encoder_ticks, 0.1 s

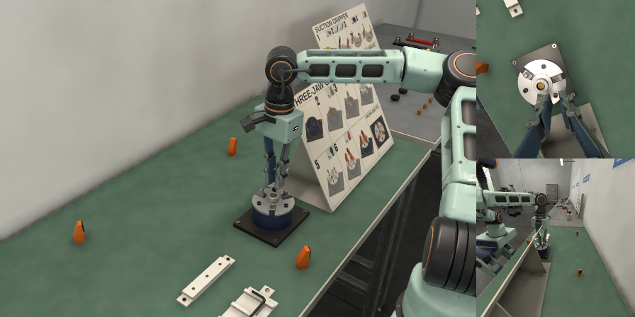R joints 74 64 95 105 117 -88 -52, 466 -138 951, -1 1 -100, 99 -11 -1, 16. Torso joints 293. Base. Camera -5 614 1573, 51 -67 -54, -79 -61 0
2886,2778,3131,3240,3378,1045,1459,16,293,0,0,2048

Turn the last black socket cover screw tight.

2881,2823,3165,3244,3341,1007,1192,16,293,0,0,2048
